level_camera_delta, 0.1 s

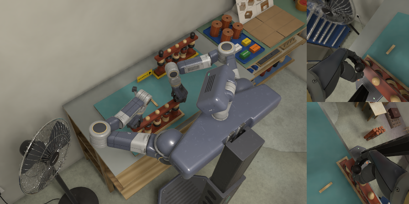R 144 1427 1032, -31 94 15, 84 34 -43, 28, tips 15 25 124, 24 68 125, 6 68 125, -10 40 62, -21 40 56. L -78 1427 858, 33 94 12, 87 -35 34, 28, tips 15 -24 125, 24 -68 125, 6 -67 125, -9 -40 61, -21 -39 55. Base. Camera 1650, 1 82 57, 100 -1 0

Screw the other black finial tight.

R500500498500558500485t502515496i499493498m500494498r500500498l500500499 L499499502501558501485t501484496i499507498m500506498r500500498l500500499
